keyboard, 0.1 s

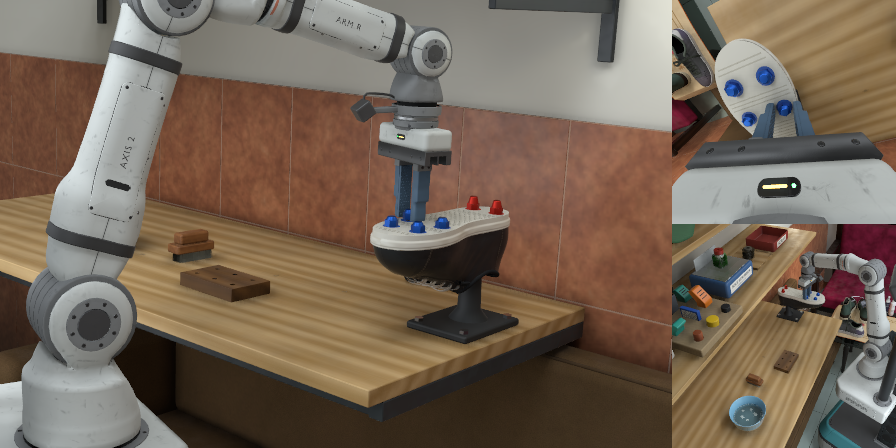R 118 289 1455, 0 100 0, -55 0 84, 26. Base. Camera 478, 1 21 98, 100 -4 0

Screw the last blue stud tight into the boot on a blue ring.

> d1 q11
